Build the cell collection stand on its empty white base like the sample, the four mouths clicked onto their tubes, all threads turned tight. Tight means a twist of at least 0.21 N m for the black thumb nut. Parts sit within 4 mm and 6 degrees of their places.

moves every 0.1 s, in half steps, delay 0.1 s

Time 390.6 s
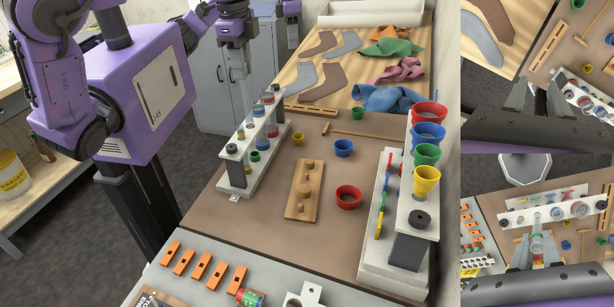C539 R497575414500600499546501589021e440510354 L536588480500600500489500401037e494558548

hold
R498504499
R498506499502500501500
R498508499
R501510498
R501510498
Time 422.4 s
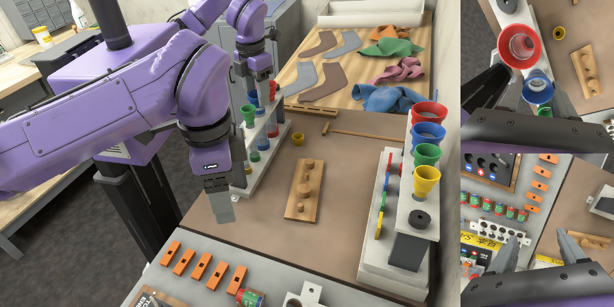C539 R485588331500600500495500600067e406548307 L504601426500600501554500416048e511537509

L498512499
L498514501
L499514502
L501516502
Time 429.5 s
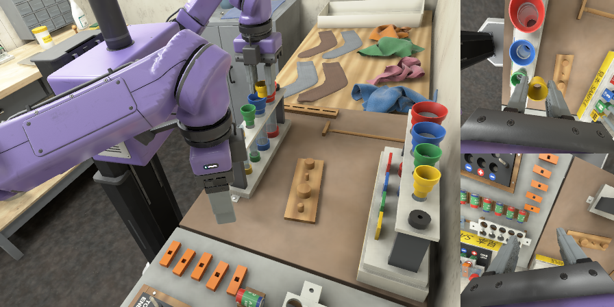C539 R485589331500600500495500600067e406548307 L505587411500600500589500455032e505524495

L430528450
L458542470
L481546487
L493540496
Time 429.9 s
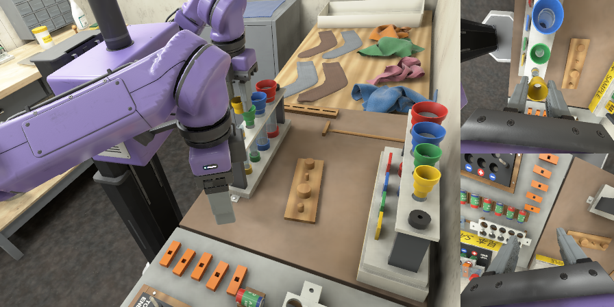C539 R485588331500600500495500600067e406548307 L492590402500600500589500455032e502522484

L498526499
hold
hold
L500502500
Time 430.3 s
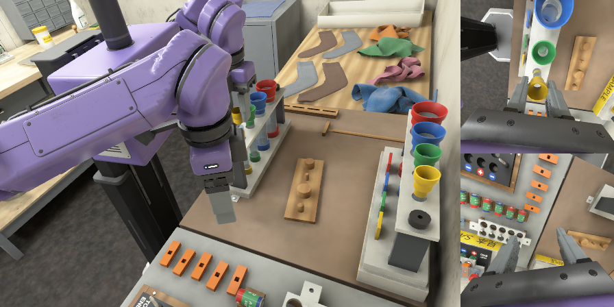C539 R485588331500600500495500600067e406548307 L491596401500600500589500455032e503523483

hold
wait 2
L500504500
L500508500
L500512500
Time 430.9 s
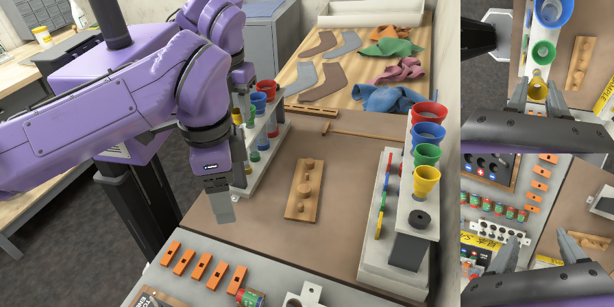C539 R485588331500600500495500600067e406548307 L491596401500600500589500455032e503523483

L500512500
L500512500
L500512500
L502512501
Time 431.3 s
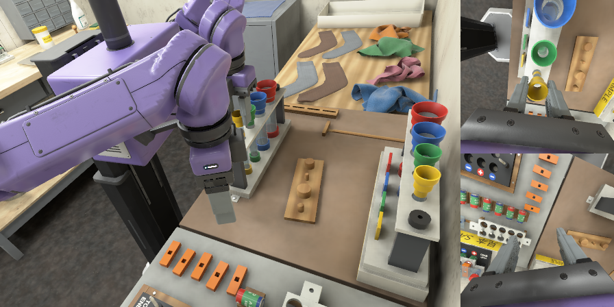C539 R485589331500600500495500600067e406548307 L491598401500600500589500455032e504524482

L502514501e507508496
L500514500e507508496
L500514500e505508495
L500512500501500498500e503506495
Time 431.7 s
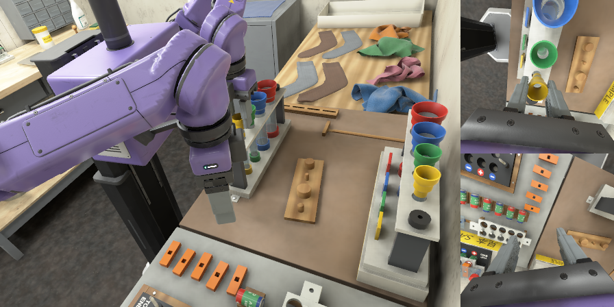C539 R485588331500600500495500600067e406548307 L491600401500600500589500455032e504525482

L499512502
L499512502
L499514502
L499514502
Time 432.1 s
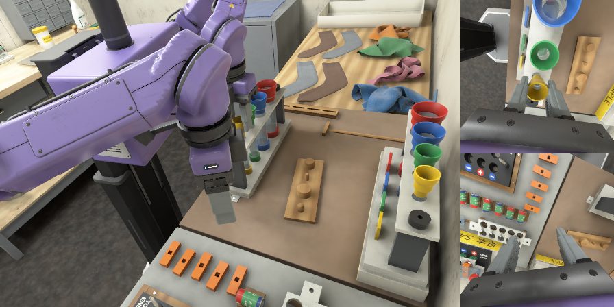C539 R485588331500600500495500600067e406548307 L491602401501600500589500455032e505526481

L502518501
L502520501
L502522501
L501526502
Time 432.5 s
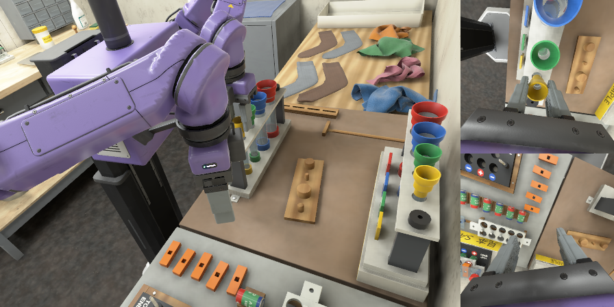C539 R484588331500600500495500600067e406548307 L491602401501600500589499455032e505526481

L501528502
L501530502
L501530502
L501530502
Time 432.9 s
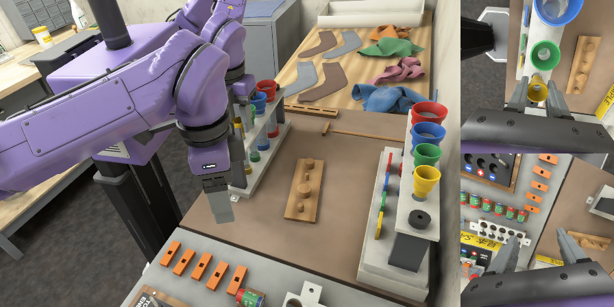C539 R484588331500600500495500600067e406548307 L491603401501600499589499455032e505526481

L502530501
L501532502
L502502499
L502502501
hold
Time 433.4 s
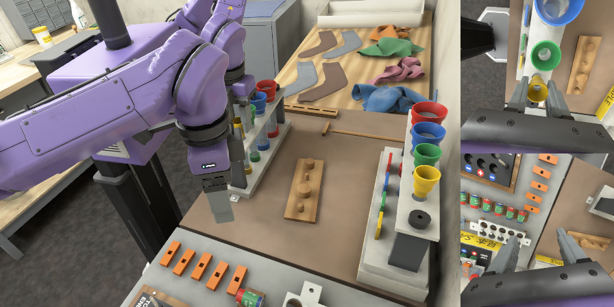C539 R484588331500600500495500600067e406548307 L491603401501600500589499455032e505526481

hold
hold
hold
L501502502502500501511
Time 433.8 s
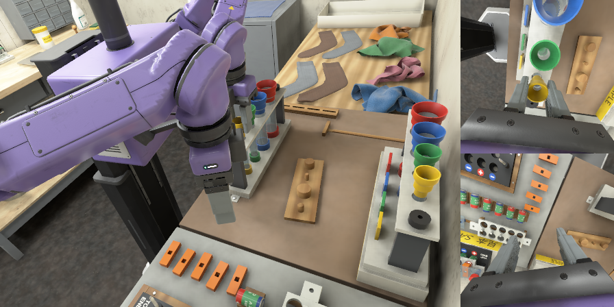C539 R485588331500600500495500600067e406548307 L491603401501600500589499455032e505526481

hold
hold
hold
L498490501
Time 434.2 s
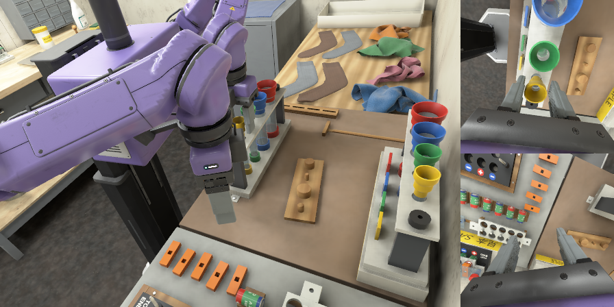C539 R485588331500600500495500600067e406548307 L491604401500600501589500455043e505526480

L499464502
L504440507
L514432524
L527440547e498490562
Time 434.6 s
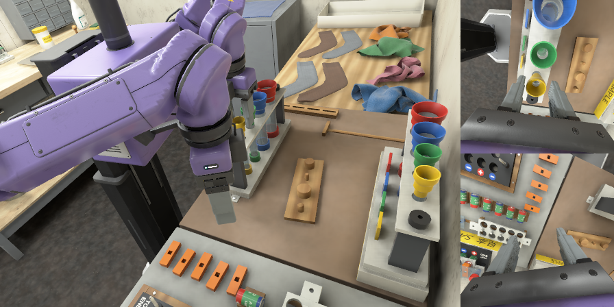C539 R485588331500600500495500600067e406548307 L491598402500600501589500455043e504524482

L543460578e509504591
L559478605
L569490622
L572494627
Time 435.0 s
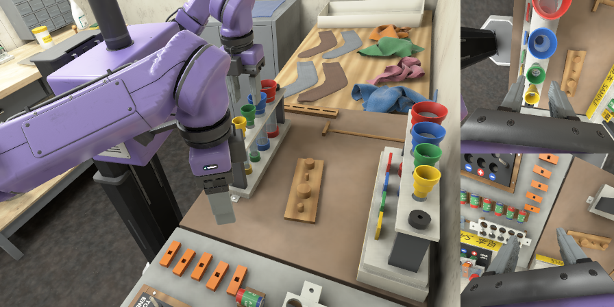C539 R485589331500600500495500600067e406548307 L499591414500600500589500455043e504523494

L572496627e494540629
L572496627e489548625
L572496627e482554620
L574496627502500501500e476556614
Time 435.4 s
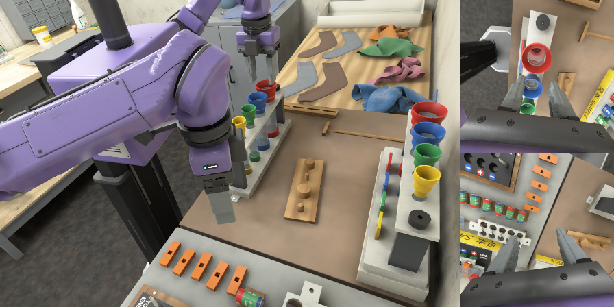C539 R485588331500600500495500600067e406548307 L510590435500600500589500455043e503529516

L573496629
L573496629
L573496629
L572496625502500501500
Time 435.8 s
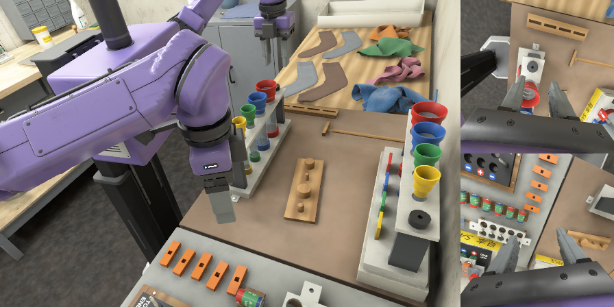C539 R485588331500600500495500600067e406548307 L522589455500600500589500455043e499538534

L569496620
L562496608
L549498588e480544536
L535498561
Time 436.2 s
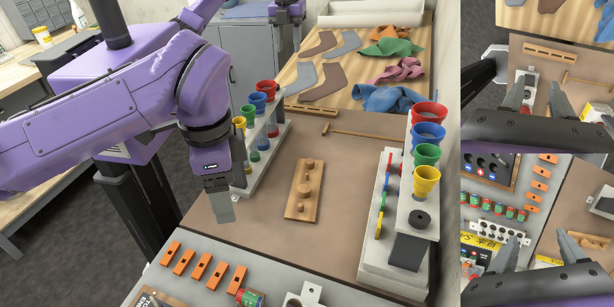C539 R485588331500600500495500600067e406548307 L533588474499600499589500455043e493548545

L520500534
hold
hold
hold
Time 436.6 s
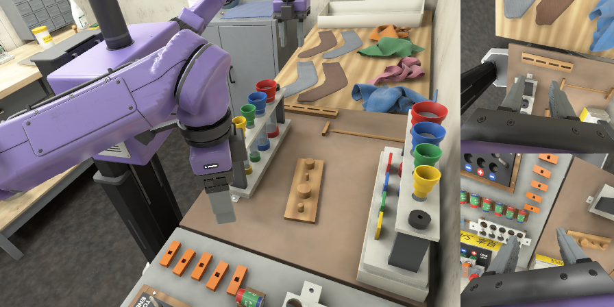C539 R485588331500600500495500600067e406548307 L536588480500600500589500455043e491552548

hold
hold
hold
hold
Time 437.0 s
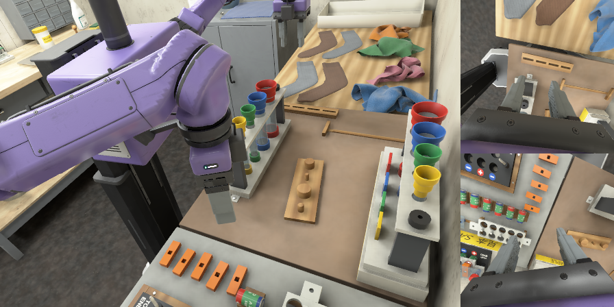C539 R485588331500600500495500600067e406548307 L536588480500600500589500455043e491552548

hold
hold
hold
hold
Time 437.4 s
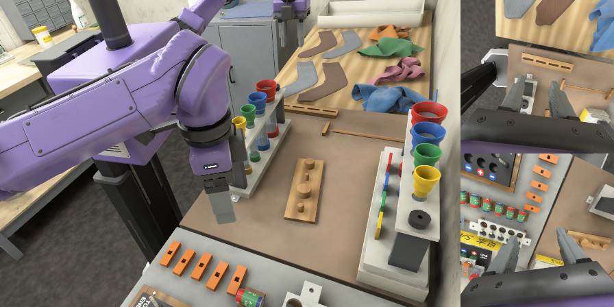C539 R485588331500600500495500600067e406548307 L536588480500600500589500455043e491552548

done
